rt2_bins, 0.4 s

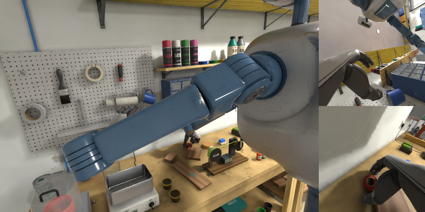R 844 -160 928, 32 8 -95, 24 -97 0, 92, tips 21 10 177, 33 123 178, 9 123 178, -14 57 94, -31 55 85. L 682 361 1379, 61 -77 20, 63 31 -71, 103, tips 21 -5 177, 34 -128 178, 9 -129 178, -14 -57 94, -30 -56 84. Camera -216 677 1677, 85 -45 -27, -49 -87 -7

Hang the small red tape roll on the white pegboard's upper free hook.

0 128 128 128 128 128 128 119 128 137 128 128 118 128 128 118 128 128 128 128 128 128 128 128 128 128 128 128 128 62 128 128 128 128 128 128 128 128 128 128 128 128 128 128 128
